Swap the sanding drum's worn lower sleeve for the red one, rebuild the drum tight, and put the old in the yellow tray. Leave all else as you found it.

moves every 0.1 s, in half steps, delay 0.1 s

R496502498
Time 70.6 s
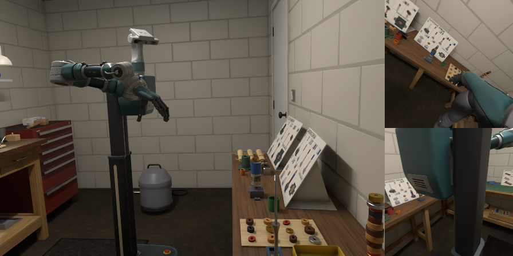C508 R458535559500600500598500480096t515488623i521606624m504606625r487607622l472604602e356486594

hold
Ri501500500r500489501l500498501
Ri502500500m501500500r500458494l502476507
Rm502500500r502436467l506446496
Rm502500500r503449447l507439468
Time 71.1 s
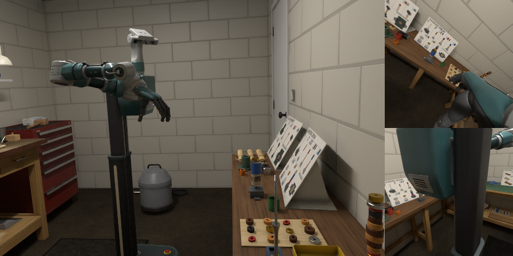C508 R459535559499600500598501480096t515488623i522605624m504606625r487578620l473590608e358485593

Ri501500500r502476456l504462454
Rl502488463
Rl500500483
Rt500501500m500499500r500501495l501500494
R503500508r500500498
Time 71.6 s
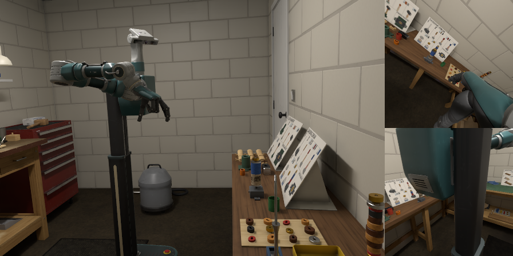C508 R459535559499600500598501480096t515488623i524605624m506606625r490539570l478539561e357486593

R516500526i500498501r500501497
R534500548500498500500t500504501i500496501
R550502570t500503501i500497501
R559508583501496498500t500505501i500495500m500495500
R562512587501496498500t500504501
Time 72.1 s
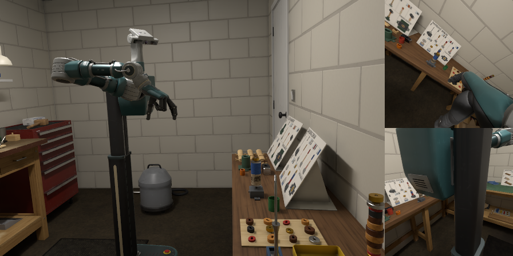C508 R466535569499600500598501481096t515491624i524602625m506606625r490540567l479539559e360483591

R563514585501496498500t500506500i500495500m500490500
R563516585501494498500t500505500i500495500m500495500
R561522584t500504500i500495500m500495500
R559528583502496501500t500505500i500495500m500495500e608556422
R557536582500496500500t500505500i500495500m500489500e622580422
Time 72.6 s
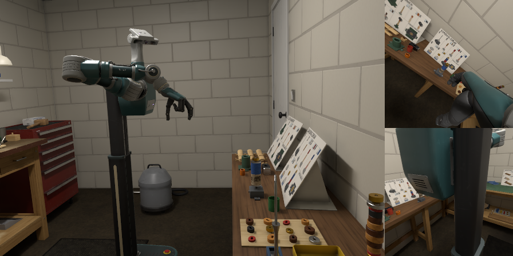C508 R485539594500600500599500485080t515499624i523593625m506596625r490540567l479539559e376482578

R556544577501494498500t500505500i500494500m500495500
R551556572t500508500i500495500m500495500
R546568565501496498500t500505500i500495500m500495500
R538580555t500509500i500495500
R527590540500496500500t500504500i500495500m500495500
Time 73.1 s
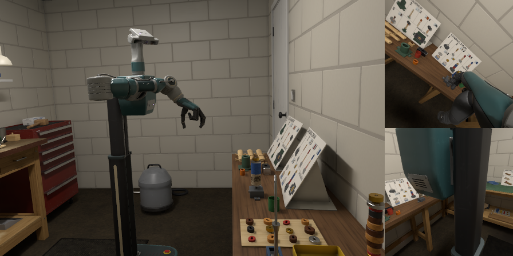C508 R500554613500600500599500488062t515508624i523585625m506585625r490540567l479539559e404503565

R513582522t500504500i500495500m500495500
R503562508t500503500i500496500
R497538501t500507500i500497500m500497500r500500499
Rt501524496i499489499m500489498r500500497l500501498
Rt500504500i500497500m500497500r500500499l500501500
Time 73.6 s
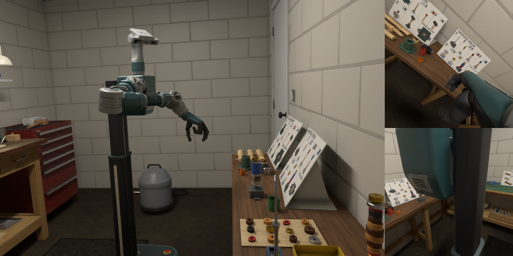C508 R503570618500600500599500489047t515516624i523579625m506579625r490540566l479539559e414516564

Rt500495500i500502500m500502500r500500501l500500501
hold
Rr500500501
Rt500497500
R494502495
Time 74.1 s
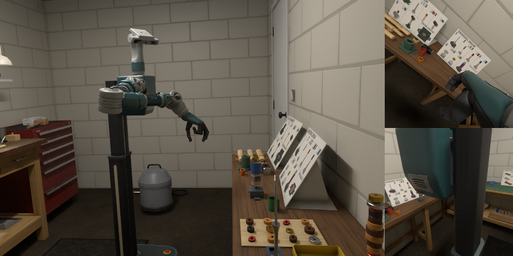C508 R504570618500600500599500489047t515516624i523579625m506579625r490540566l479539560e414516564

R492502494
hold
hold
hold
B500499500
B502494503
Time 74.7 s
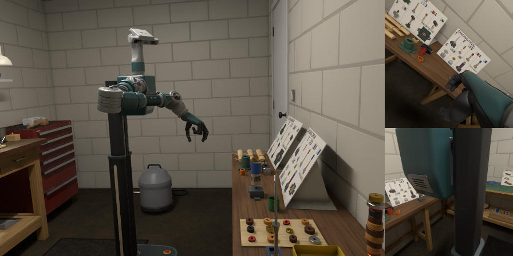C508 R503570617500600500599500489049t515515624i523579625m506579625r490540566l479539560e413515564

B506488507
B510481512
B514475518
B519469524
R508502502500500500500 B523464528
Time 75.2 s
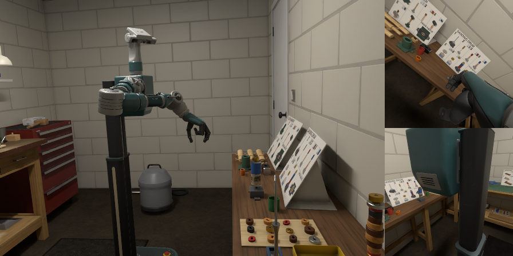C508 R506570610500600500600500493049t515515624i523579625m506579625r490540566l479539560e419516557

B526461530
R502500505 B527457532
B528454534
B528452535
B528451535
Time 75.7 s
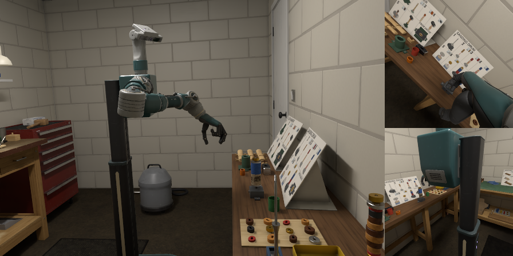C508 R525570598500600500600500504049t515515624i523579625m506579625r490540566l479539560e443517536

B528450535
B527450536
B527452535
B525454533
B524456531
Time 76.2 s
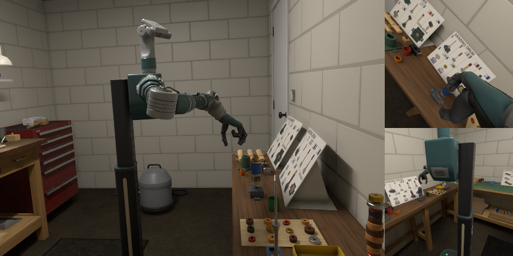C508 R546570586500600500599500517049t515515624i523579625m506579625r490540566l479539560e473518514

B522460529
B519464525
B516469521
B513475518
B511481514
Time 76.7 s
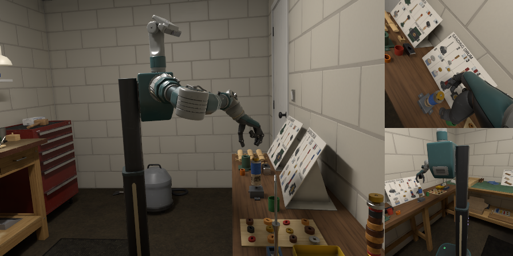C508 R561570578500600500597500526049t515515624i523579625m506579625r490540566l479539560e498518499

B507487510
B504493505
hold
hold
hold
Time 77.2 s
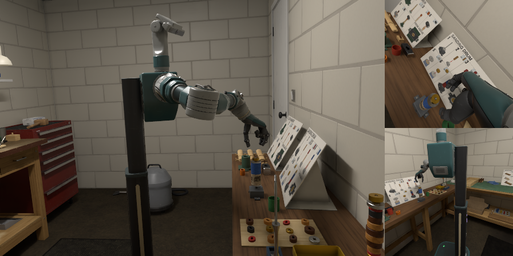C508 R566570577500600500596500529049t515515624i523579625m506579625r490540566l479539560e506518495

hold
R500500500500502500500
R499504502500514500500
R497508505500530500500
R497512505500548500500
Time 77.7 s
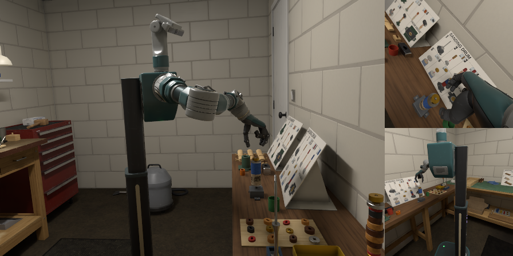C508 R566571577500600500598500522049t515515624i523579625m506579625r490540566l479539560e506518495

R499512506500562500500
R501510507500572500500
R501508507500574500500
R500506504497568501500
R500506504497562501500e549542554
